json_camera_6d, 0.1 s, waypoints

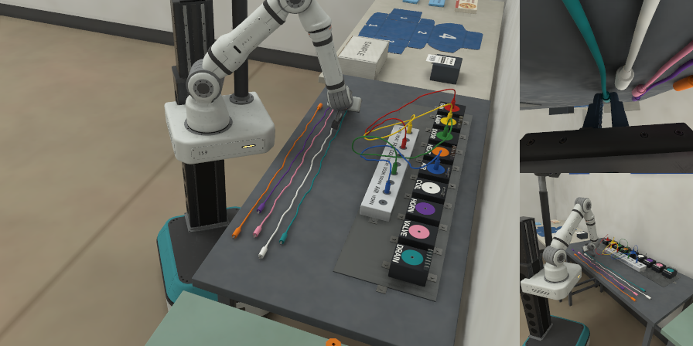R 325 -245 1985, 29 2 96, -93 -21 28, 11. Base. Camera 994, 0 -81 -59
{"arm": {"position": [0.325, -0.245, 1.985], "rotation": [-0.209, 0.977, 0.046, -0.935, -0.213, 0.284], "gripper": 0.011}, "base": [0.000, 0.000, 0.000]}

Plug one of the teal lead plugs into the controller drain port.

{"arm": {"position": [0.324, -0.259, 1.963], "rotation": [-0.209, 0.977, 0.047, -0.935, -0.213, 0.285], "gripper": 0.000}, "base": [0.000, 0.000, 0.000]}
